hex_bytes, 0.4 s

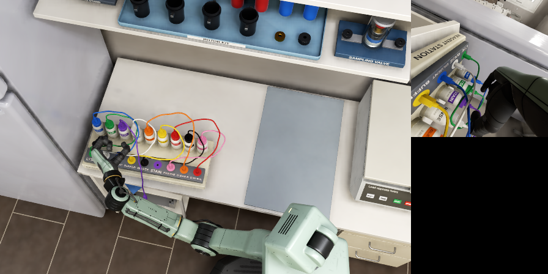R -368 1613 711, 34 23 91, -94 -1 35, 35, tips 20 19 135, 20 95 138, 8 52 90, -13 48 80. Base. Camera 2530, -2 91 41, 100 2 0

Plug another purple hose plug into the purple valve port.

86A75A3F2800800800AA78087F2812800800800800800800800800800800800800
